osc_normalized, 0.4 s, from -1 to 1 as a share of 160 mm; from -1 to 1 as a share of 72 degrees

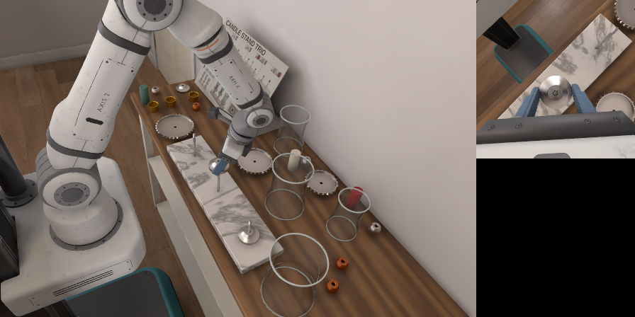R 426 42 149, -31 25 -92, 62 78 0, 56. Base. Camera 117 -595 865, 36 62 -70, 89 -45 6

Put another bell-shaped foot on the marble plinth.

[0.001, 0.001, -0.466, 0.000, 0.000, 0.000, 0.06, 0.000, 0.000, 0.000]
